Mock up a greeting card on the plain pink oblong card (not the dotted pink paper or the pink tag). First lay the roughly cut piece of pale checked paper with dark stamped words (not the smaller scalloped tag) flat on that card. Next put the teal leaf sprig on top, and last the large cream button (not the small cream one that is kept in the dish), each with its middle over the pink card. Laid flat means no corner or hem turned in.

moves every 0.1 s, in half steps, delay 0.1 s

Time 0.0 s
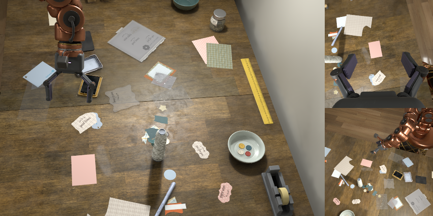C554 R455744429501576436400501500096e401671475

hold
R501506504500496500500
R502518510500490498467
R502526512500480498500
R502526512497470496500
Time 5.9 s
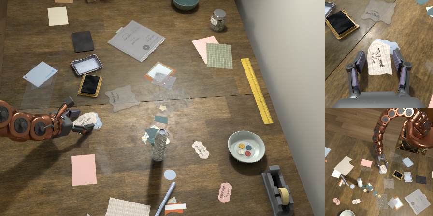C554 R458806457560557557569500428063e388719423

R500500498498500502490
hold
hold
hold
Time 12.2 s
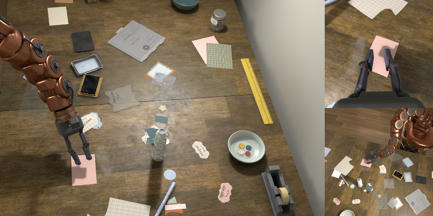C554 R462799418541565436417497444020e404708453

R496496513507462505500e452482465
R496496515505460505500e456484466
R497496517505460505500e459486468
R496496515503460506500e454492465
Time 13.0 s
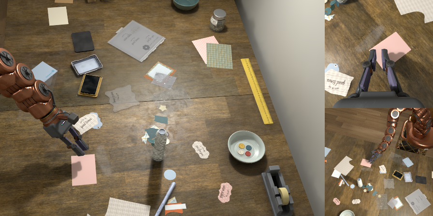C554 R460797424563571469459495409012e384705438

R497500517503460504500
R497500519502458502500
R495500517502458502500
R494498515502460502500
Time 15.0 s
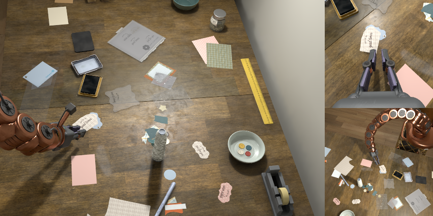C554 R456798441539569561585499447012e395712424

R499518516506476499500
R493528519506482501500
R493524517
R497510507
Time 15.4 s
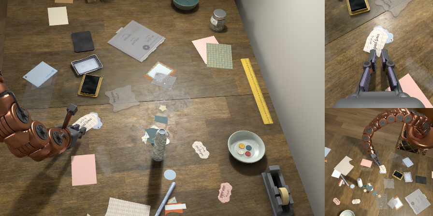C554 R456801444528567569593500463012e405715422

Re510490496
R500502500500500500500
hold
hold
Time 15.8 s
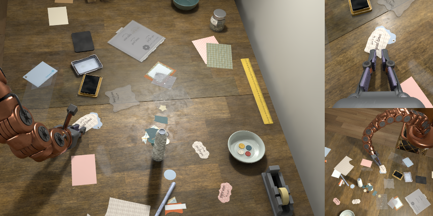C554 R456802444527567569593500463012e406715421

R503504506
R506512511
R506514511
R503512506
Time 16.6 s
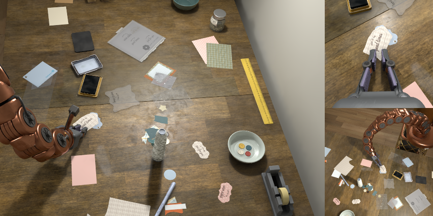C554 R457805446527566570593500464012e408717422

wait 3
R500506500498500500494
R500506502498500500494
R500506502500500500494
hold
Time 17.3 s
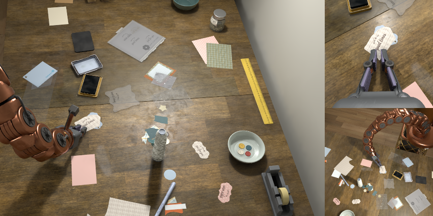C554 R457805447527567569593500464007e407717422

R502506500
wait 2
R502500500
R502494500498500500495
R500482500
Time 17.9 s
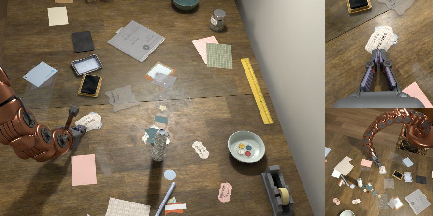C554 R457805446527566570593500464003e408717422

R500472500
R500480500
R500494500e508490501
R500500500e510494500
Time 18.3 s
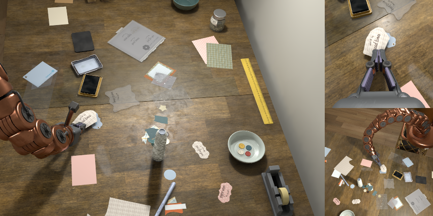C554 R457801447527567569593500464001e407714423

Re508496499
hold
hold
hold
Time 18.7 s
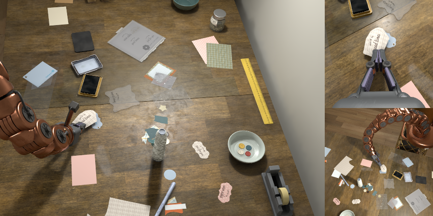C554 R457801447527567569593500464000e407713422

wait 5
Re509498505
Re509498507
Re507500509
Re508502511
Re506502513
Re504506515
Re502508516
Re509498507
Re509498507
Re509498507
Re509498507
Re483528523
hold
Re473542522
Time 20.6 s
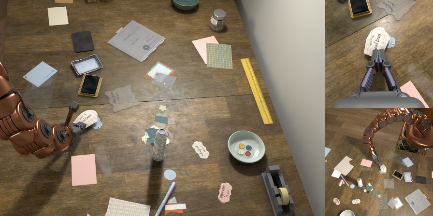C554 R458800446528567569593499464000e407713423

Re497512496
Re469532511
R492498499500504502500
R501492504500510502500e465526538
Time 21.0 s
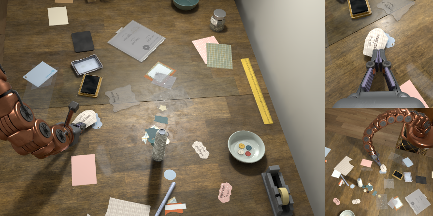C554 R457801446528567569593499463000e406714423

R497484496500520500500
R493490495500534502500
R491490491500542502500
R496490490500538502500e536456575
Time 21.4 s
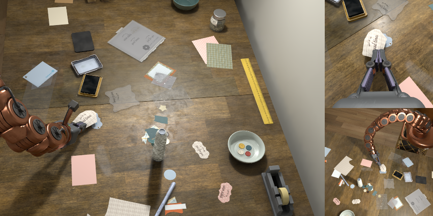C554 R457799445536567565587500452000e398714425

R498492484500536500500
R494494485497540496500e543426532
R490492487500540498500e544426521
R496498486499540496500e596436580
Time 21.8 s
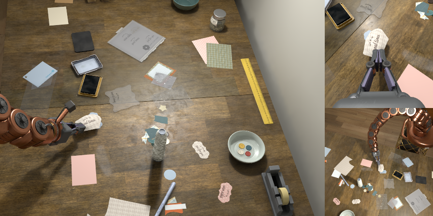C554 R457797443550568553572501430000e389709424

R478522475499552496500e593510684
R466540465500566500500
R452548451497582505500
R439574433495596507500e551536696
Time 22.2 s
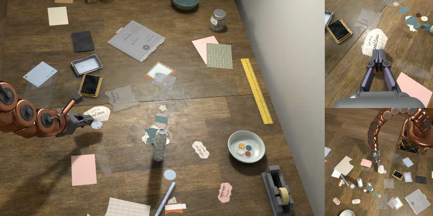C554 R464787446555564554570501428000e397699427

R429598406491608507500e535552683
R420600379485616510500e523552662
R417588355479618511500
R419578347478612512500
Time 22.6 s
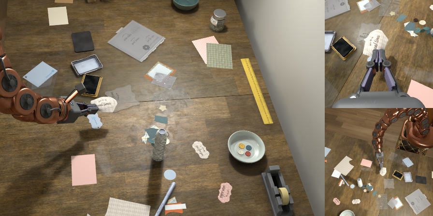C554 R466786453565560547554508416000e403696443

R432554365479598511500
R453528404485578510500
R481508458493552505500
R504502485496538503500
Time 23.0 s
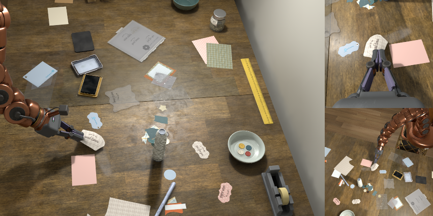C554 R456796433575566499498501400000e403700459

R502504488498536502500e514494538
R502504486500538502500
R504502487500538500500
R504504487498538502500
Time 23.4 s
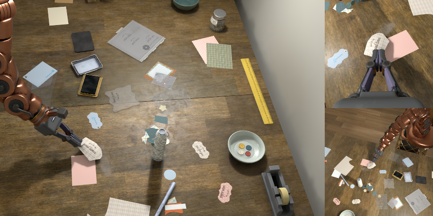C554 R456797429571567478470501405000e406699466

R502504488498536502500
R502504488498536500500
R502506488498538500500
R506506487500538500500e531518558
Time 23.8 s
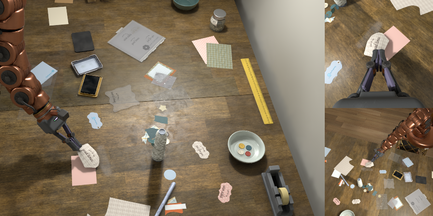C554 R456798426562567460446500416000e411701478

R504506487500538500500e529520558
R504506489498538500500
R503510491498536500500
R503510493498534500500
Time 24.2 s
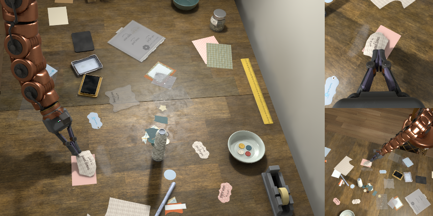C554 R456799423549567445425500434000e417706489

R504514497500528500500
R502518502500518500500
R500520500500508500500e506528515
R500518502500502500516e504516501
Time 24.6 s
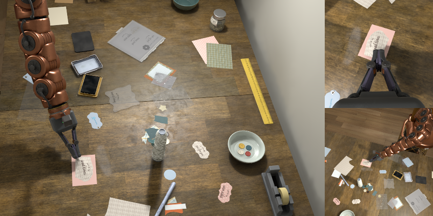C554 R456802422537567436413500450000e420715500

R500512500e502512500
R500502502e502504500
R498490500
R498480502
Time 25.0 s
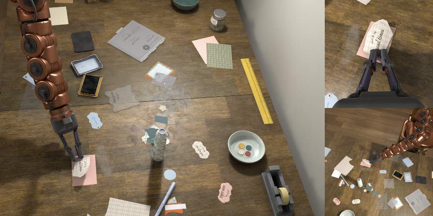C554 R456805422536567435413500451015e420717501

R500484502
hold
hold
hold
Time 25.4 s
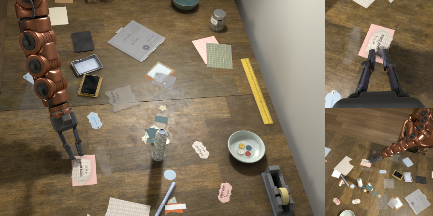C554 R456802423536567435413500451016e420714501

R505498491500500500484
R509496482
R508500487
R501506496
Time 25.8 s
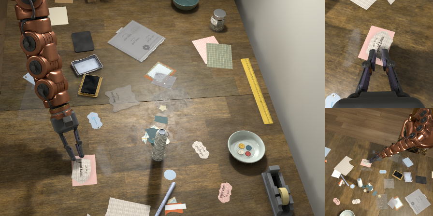C554 R457802421536567435413500451011e420714499

R500512500
R500514500
R500512498
R500510498
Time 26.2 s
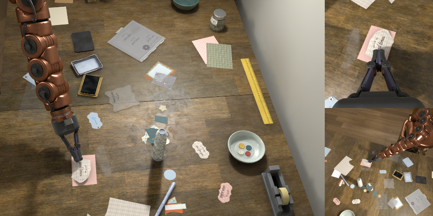C554 R458804420536567435413500451000e420717499

R500506500
R500500500
R500490500
R500480500
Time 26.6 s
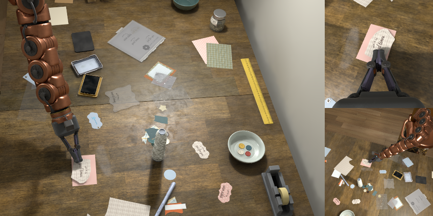C554 R457805420536567435413500451000e420718499

R500484500
hold
hold
hold
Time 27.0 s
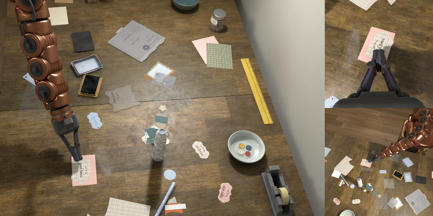C554 R457802420536567435413500451000e420715499

R500498500507500505500
R502498498516498510500
R502496498523496515500
R502496498527494518500
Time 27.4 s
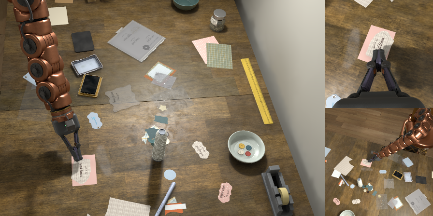C554 R457802420533573441413499450000e420711494

R502494500529492518500
R498498498531492519500
R498500498531494519500
R502500498531494519500
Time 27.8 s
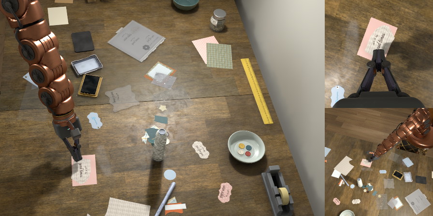C554 R457802420525588458416498446000e419699477

R500500498531494519500
R499500496531492517500
R498502498531492517500
R500506498531494517500
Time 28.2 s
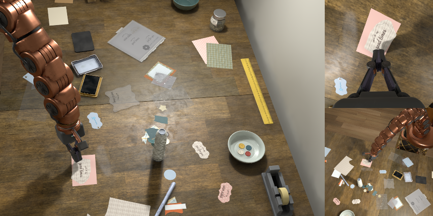C554 R457802420513597479418498442000e419695460

R500506498527494516500
R500506498520496513500
R498508502511498506500
R497512505
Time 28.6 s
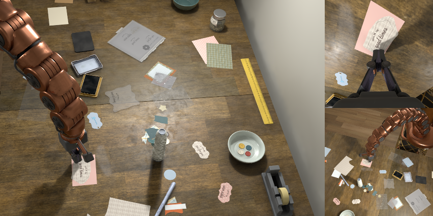C554 R457803419502600496420499439000e420699448

R497508507502500500500
R497508507
R497506505
R498506502
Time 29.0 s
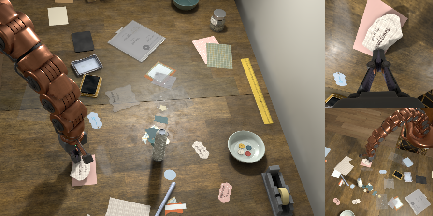C554 R456805420502600497420500439000e420700447

R498506502
R500506502
R500504500
R500500500
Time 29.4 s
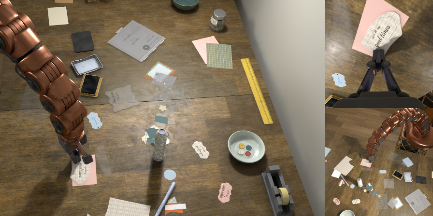C554 R456806421502600497421500439000e421701447

R500488500
R500478500
R500482500
hold
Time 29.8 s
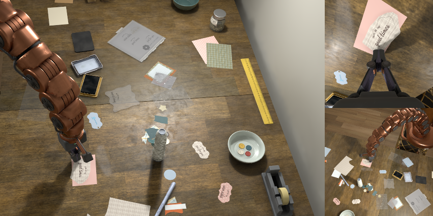C554 R456803421502600497421500439000e420699448

hold
R502488502496502499500
R507476505489504496500
R514472512482506491500
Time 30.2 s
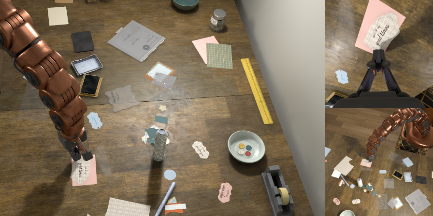C554 R457801421503600495420500440000e420698449

R521478515475510486500
R527480516471510482500
R529484520469510483500
R536488521469508481500
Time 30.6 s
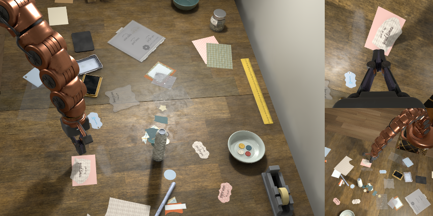C554 R461797424513596477416498446000e420693462

R536490521471504480500
R522494513482502489500
Re505502517
R502500500498500498500
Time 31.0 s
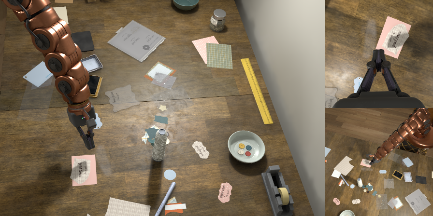C554 R467795427522589461414498449000e422695479

Re501494494
hold
Re500494488
hold
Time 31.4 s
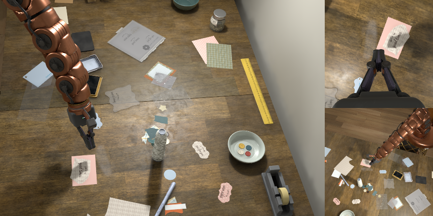C554 R467795428522589460414499449000e422694479

Re498494490
hold
Re498496490
hold
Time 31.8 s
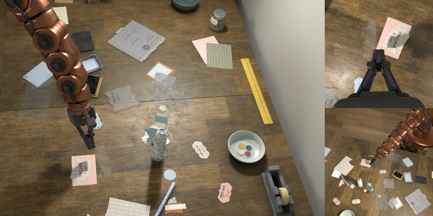C554 R467795428522589460414499449000e422693477

Re498496488
hold
Re498496488
hold
